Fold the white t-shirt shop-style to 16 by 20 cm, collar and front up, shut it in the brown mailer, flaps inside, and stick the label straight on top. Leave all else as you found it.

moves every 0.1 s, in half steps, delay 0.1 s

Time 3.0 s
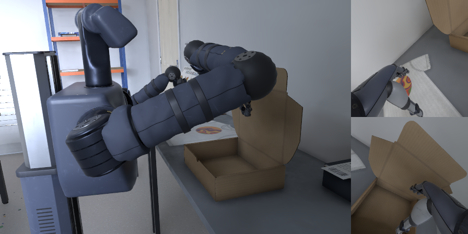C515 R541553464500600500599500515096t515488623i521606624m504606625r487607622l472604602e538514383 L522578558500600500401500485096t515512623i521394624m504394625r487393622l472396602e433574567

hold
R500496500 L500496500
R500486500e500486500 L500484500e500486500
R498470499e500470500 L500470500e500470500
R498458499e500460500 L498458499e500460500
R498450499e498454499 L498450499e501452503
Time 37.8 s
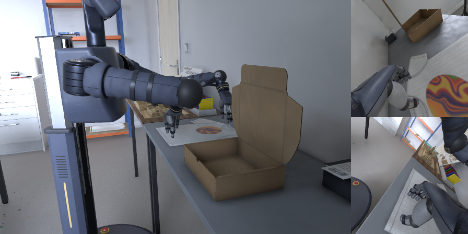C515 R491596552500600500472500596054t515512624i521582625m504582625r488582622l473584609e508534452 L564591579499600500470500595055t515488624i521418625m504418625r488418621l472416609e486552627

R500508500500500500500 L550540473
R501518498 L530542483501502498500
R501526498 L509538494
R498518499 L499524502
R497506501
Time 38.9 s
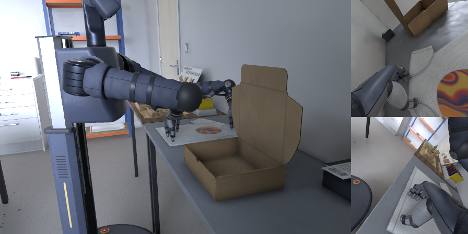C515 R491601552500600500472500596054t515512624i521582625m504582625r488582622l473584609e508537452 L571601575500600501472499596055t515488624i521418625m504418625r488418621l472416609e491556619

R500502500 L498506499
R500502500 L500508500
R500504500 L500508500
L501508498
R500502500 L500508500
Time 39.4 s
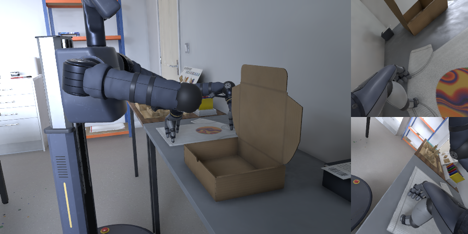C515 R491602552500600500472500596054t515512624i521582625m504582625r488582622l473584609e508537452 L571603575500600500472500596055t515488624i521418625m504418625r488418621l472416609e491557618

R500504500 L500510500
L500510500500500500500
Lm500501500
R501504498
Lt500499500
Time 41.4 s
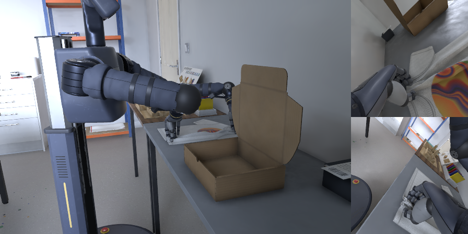C515 R491603552500600500472500596028t515527624i521569625m504570625r488569622l472572609e508538452 L571603575501600500472501596026t515473623i521433624m504430625r488431622l472429610e491557618

Rt500490500i501506500m500506500 Lt500510501i500491501m500495501
R503506499t500492500i501505500 L499512502t500508501i500492501
Rt500494500 Lt500507501i500493501m499498500
R500506500t500500501i500500501m500499501r500498500l500498500 Lt501501500i500497500r500503500l500503500
Rt501514499i500494500m500498500r500496500l500496500 L501512503t501490499i500504500m500503500r500506500l500506500
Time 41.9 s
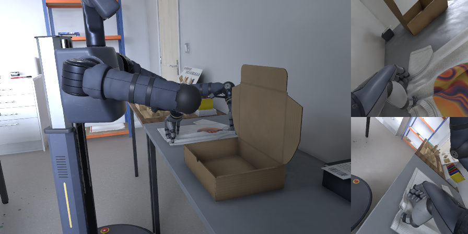C515 R491603552500600500472500596045t515516624i521576625m504576625r488575622l472577609e508538452 L571603575501600500472500596044t514483624i521424625m504424625r488425622l472423610e491557618

Rt502530493i499486498m500493499 Lt502478496i500511499m500506499r500505500
Rt504541485i499479494m500489497r500496500l500496500 L499510502t503467490i500518496m501509497
Rt502524491i500485496r500495500l500495500 Lt503471489i500518495m500510497r500503500l500503500
R502506501t500504500i500494499m500495500r500493500l500493500 L501510503t501487496i500510498m500507499r500505500l500505500
Rt500496503i500497500m500499501r500494500l500494500 Lt499502502i500503501m500503501r500505500l500505500
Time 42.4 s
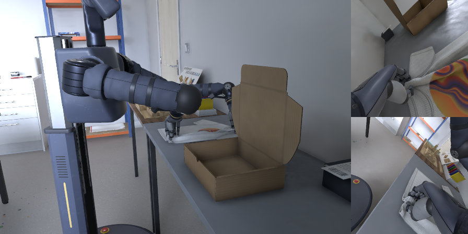C515 R491604552500600500472500596002t517547618i521562623m504565622r488568622l472570609e508538452 L571604575501600500472500596003t517454617i521438622m504434622r488432622l472430610e491557618

Rt499494504i500498501m500499502r500495500l501495500 L499508502t499505503i500501501m500500501r500505500l500504500
Rt499493503i500500501r500496500l501496500 Lt499507503m500500501r500504500l500504500
R501508498t499494502r500496500l500497500 L501512503t499507503i500499501r500503500
R501508498t499495502l500497500 Lt499506502i500498501m500500501r500502500l501502500
R501506498t500496502 Lt499505502
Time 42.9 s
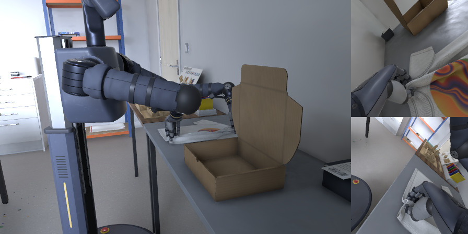C515 R491604552500600500472500596008t515539622i521560624m504563624r488560622l472562609e507538452 L571604575501600499472501596009t516461622i521439624m504436624r488439622l472436610e491557618

Rt500496501i500502501 L501514503t500504502r500501500l500501500
Rt500494501i500503501m500502501r500502500l500502500 Lt500506502i500496502m500498501r500499500l500499500
Rt500491501i501506501m500504501r500507500l500507500 Lt499510502i500494502m500496501r500494500l500495500
Rt500489501i501508501m500506501r500509500l500509500 L499512502t499512502i500492502m500495501r500492500l500492500
R503506499t500490501r500507500l500508500 Lt499511501i500492501r500493500
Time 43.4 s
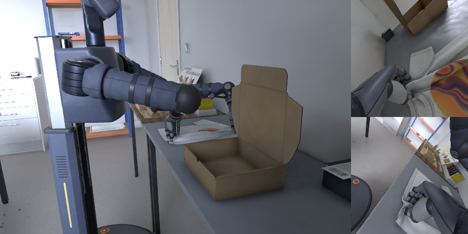C515 R491603552500600500472500596019t515531623i521564625m504565625r488566622l472567609e508538452 L571603575501600500472500596018t515468623i521437625m504433625r488434622l473432610e491557618

Rt500492501i500506501m500505501l500504500 L501514503t500510501i500493501m500497500
Rt500494501i500505501 Lt500509501i500493501m500498500
R501506498t500495501i500505501 Lt500508501
Rt500498501i500502501r500498500l500497500 L499512502t500502501i501498501m500502500r500502500l500501500
R503506499t501511498i500495499m500498500r500495500l500494500 Lt501490498i500504499r500506500l500505500
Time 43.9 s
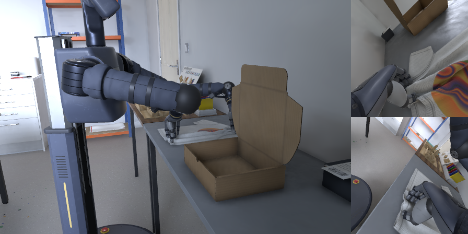C515 R491603552500600500472500596031t515524624i521569625m504569625r488569622l472571609e508538452 L571603575501600500472500596029t515476624i521432625m504431625r488431622l472429610e491557618

Rt502524493i500488497m500494498l500495500 Lt503476493i500512497m500506498
Rt503532488i499483495m500491497r500496500 Lt504465486i499518494m500508497
Rt503526489i499486496m500492498r500497500l500498500 Lt503471487i499516495m500508497r500502500l500502500
R500502500t502514494m500495499r500497500l500497500 Lt502482492m500506499r500503500l500503500
R500504500t501509497i500491498m500497500r500497500l500496500 L502510501t502486494i500510497m500504500r500503500l500503500
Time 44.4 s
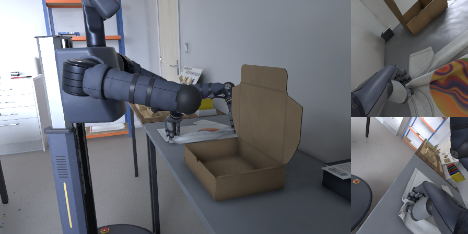C515 R491604552500600500472500596000t516545619i520560624m504561623r488562622l472564609e508538452 L570604575501600500472500596001t516456620i520440623m504439623r488437622l472435610e491557618

Rt501504499i500493498m500498500r500496500l500496500 L502512501t501491496i500509498m500502500r500504500l500504500
R502506501t500501500i500495499m500499500l500497500 Lt500496499i500506499m500501500
Rt500498502i500497500m500499501r500497500l500498500 Lt499500501i500504500m500500501r500503500l500503500
R501508498t500497502i500498500m500500501 Lt499501501i500503500
R501508498t500496502i501500500r500501500l500501500 Lt499503501i500501500m500499500r500499500l500499500
Rt499493502i501503501m500502501r500502500 Lt499508503i501496502m500498501r500497500l500498500
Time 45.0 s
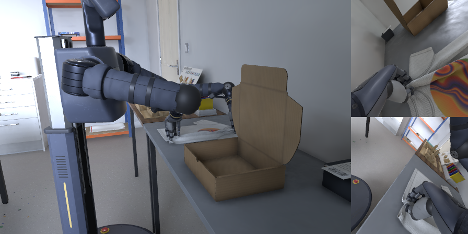C515 R491604552500600500472500596003t516541622i521558624m504560624r488557622l472560609e507539452 L571604575501600499472501596004t516459622i520442624m504440624r488442622l472440610e491557618

Rt499491502m500501501r500504500l500503500 Lt500502502i500498501m500500501r500501500l500501500
R501506498t499490503i500503502m500501502 Lt500494499i500501500m500502500
Rt500491503 Lt501488496i500505499m500504499
Rt500498502i500500501m500499501r500498500l501499500 L499512502t501488496m500504499r500502500l500502499
Rt501512497i500494498m500497499r500493500l501494500 Lt502486495i500507498m500504499
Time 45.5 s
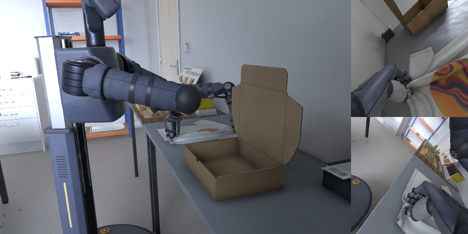C515 R491603552500600500472500596011t515534625i521560626m504560626r488561622l472562609e508538452 L571603575501600500472501596002t516458623i521442624m504441624r488443622l472441609e491557618

Rt503524490i500488495m500493497r500493500l500493500 Lt502482492i500510496m500505498
R503508499t504530486i499484494m500491496r500495500 Lt504473486i499516494m501508497r500501500l500501500
R502504501t504528486i499484494m500492497l500497500 Lt504468482i499518493m501509496r500501500
Rt506535479i499480491m501490496 Lt505465478i499520491m501510495
R501506498t506537477i499479490m501489495r500499500 Lt505464477i499522490m500510495r500501500l500501500
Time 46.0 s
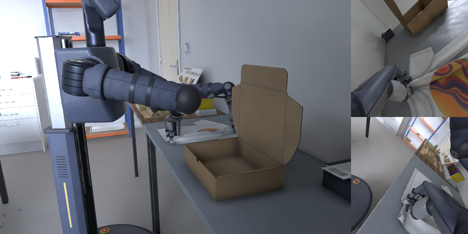C515 R491603552500600500472500596000t515541623i520556625m504556624r488553622l472555609e508538452 L571603575501600500472501596000t517457622i524442625m505443624r488445622l472443609e491557618

Rt507538477i500478490r500498500l500499500 Lm500511495r500501500
R503506499 Lr500501500
Ri501477489m501488495l500499500 Ll500501500
Rt506538476r500499500l500499500 Li501523490r500501500
hold
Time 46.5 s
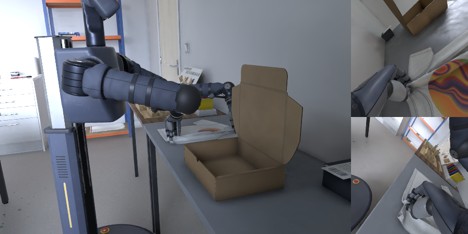C515 R491603552500600500472500596000t515542623i520556625m505556625r488551622l472553609e508538452 L570603575501600500472501596000t515455621i519441625m504444624r488446622l472444609e491557618

Ri499476489 L501512503
hold
L499510502t505466478
Rm500487494r500499500l500499500
hold
Rt506539476 Lm501510496l500501500
hold
R498506499 Lt505466478i498524489r500501500
R498498499i498476488 L499502502
R498488499 L499490502
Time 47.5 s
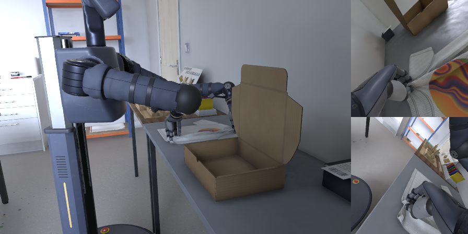C515 R491603552500600500472500596000t516542623i521556625m505556625r488550622l472552609e508538452 L571603575501600500472500596000t516454622i521441625m504445624r488447622l472446609e491557618

R500472500 L502474501
R498462499 L502462501
R497460498 L500458500502500501500
R498460499 L500458500
R500460500 L503460499
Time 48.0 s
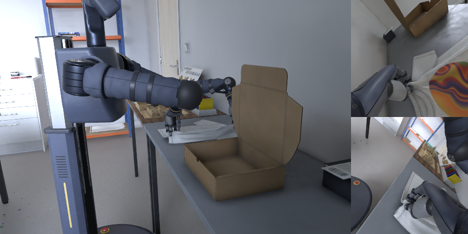C515 R490595552500600500472500596000t516542623i521556625m505556625r488550622l472552609e508533451 L571595575500600501472499596000t516454621i521441625m504445624r488448622l472446609e492553620

R498460499 L504460498t505466478
R500460496 L500460496
R502460494 L502460494
R500460493e502470494 L502460494
R502460494 L502460494
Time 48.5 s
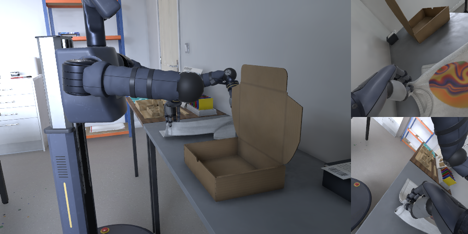C515 R491583551500600500472500596000t516542623i521556625m505556625r488550622l472552609e509526450 L571584575500600501472499596000t516454621i521441625m504445624r488448622l472446609e494549620

R500462496 L502460494
R499462494 L503462492
R502460494 L503460492
R502460494 L502460494
R502460494 L503460495
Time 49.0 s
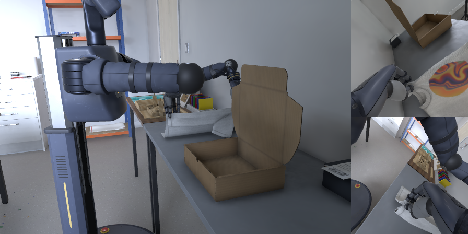C515 R491572549500600500472500596000t516542623i521556625m505556625r488550622l472552609e509520448 L572573573500600501472499596000t516454621i521441625m504445624r488448622l472446609e497545619

R500460493 L503460495
R502460494 L502460494
R502462494 L502460494
R502460494 L503460492
R502460494e497472493 L503460492
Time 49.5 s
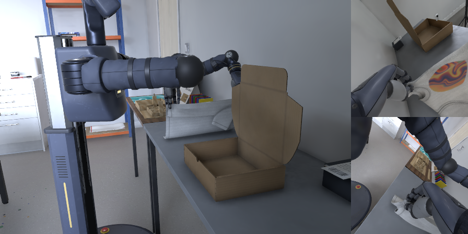C515 R491561547500600500472500596000t516542623i521556625m505556625r488550622l472552609e509515446 L573562571500600501472499596000t516453621i521441625m504445624r488448622l472446609e500540617

R502464489 L503462488e514480492
R504464483 L505464482e514476490
R506464480 L506464480
R506466480 L506466480
R505464482 L506466480
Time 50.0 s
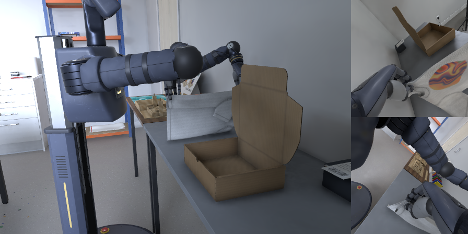C515 R492551544500600500472500596000t516542623i521556625m505556625r488550622l472552609e508510442 L574551567500600501472499596000t516453621i521441625m504445624r488448622l472446609e503534614

R505464482 L506464483
R505464482 L505464482
R506466480 L505466482
R507466481 L506464480
R505466482 L506464480
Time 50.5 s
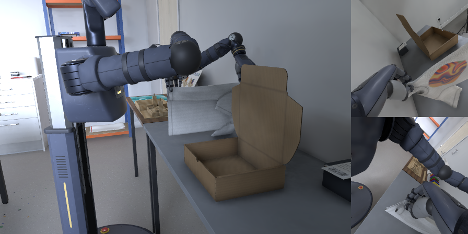C515 R494541538500600500472500596000t516542623i521556625m505556625r488550622l472552609e506506438 L575542562500600501472499596000t516453621i521441625m504445624r488448622l472446609e507529609

R505464482 L505464482
R505464482 L505466482
R505464482 L506466480
R505464482 L506464480
R506464480 L505464482
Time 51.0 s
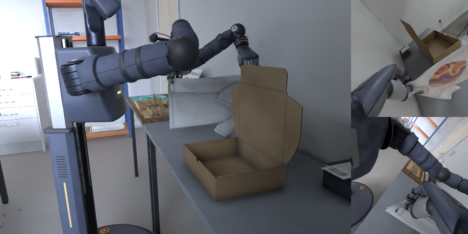C515 R495531533500600500472500596000t516542623i521556625m505556625r488550622l472552609e504503434 L577532556500600501472499596000t516453621i521441625m504445624r488448622l472446609e510522603

R506466483e490478489 L505466482
R504472486e492482490 L505472484
R502480489 L503478488
R502490494
hold
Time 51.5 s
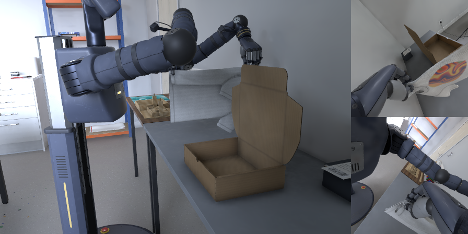C515 R497524529500600500472500596000t516542623i521556625m505556625r488550622l472552609e503500432 L578524552500600501472499596000t516453621i521441625m504445624r488448622l472446609e512517599

hold
hold
L500498500
hold
hold
hold
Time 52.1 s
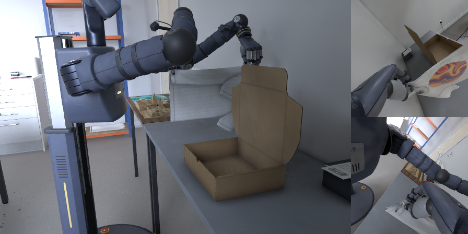C515 R497524529500600500472500596000t516542623i521556625m505556625r488550622l472552609e503500432 L578524552500600501472499596000t516453621i521441625m504445624r488448622l472446609e512517599

hold
hold
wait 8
R499504502 L499506502
R498512503 L498512506
R497520508 L497518508
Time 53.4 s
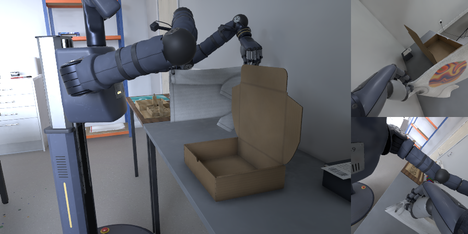C515 R497524529500600500472500596000t516542623i521556625m505556625r488550622l472552609e503500432 L578525553500600501472499596000t516453621i521441625m504445624r488448622l472446609e512518599

R496524510 L496522510
R496526510 L495524511497500501500
R496526510 L495524511
R496524510 L498522511
R495524511 L497520512
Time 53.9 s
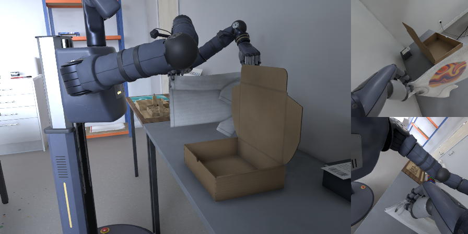C515 R496531532500600500472500596000t516542623i521556625m505556625r488550622l472552609e504503433 L577532555500600500472500596000t516453621i521441625m504445624r488448622l472446609e510523603

R494520517 L494518517
R493514522500502500500 L492514523
R492510523 L491512525e491504522
R491512525 L492512523
R492512523 L492510523
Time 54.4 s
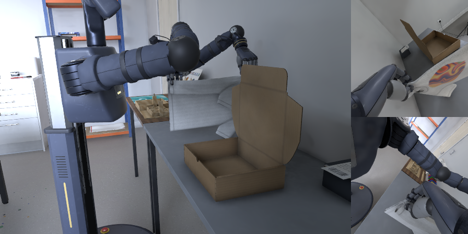C515 R494536537500600500472500596000t516542623i521556625m505556625r488550622l472552609e506504438 L576536561500600500472500596000t516453621i521441625m504445624r488448622l472446609e508526609

R492512523e504498519 L492510523
R492512523e503494521 L494512525
R492512523 L492512523
R492512523 L492512523
R493512522 L492514523
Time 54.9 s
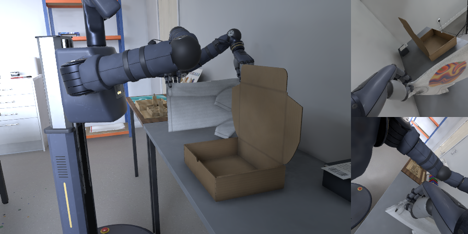C515 R492539544500600500473500596000t516542623i521556625m505555625r488550622l472552609e507504444 L574539568500600500472500596000t516453621i521441625m504445624r488448622l472446609e505529613

R493514522 L493516522
R493516522 L493516522
R493518522 L494516520
R493518519 L494516520
R493516519 L494516520
